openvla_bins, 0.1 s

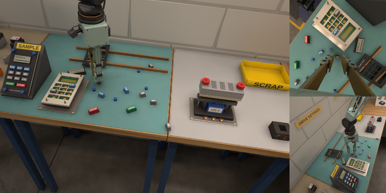R -200 -96 959, -7 72 69, -42 -65 63, 33. Camera 669, 6 -71 -70

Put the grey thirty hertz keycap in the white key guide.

128 128 128 128 128 128 49
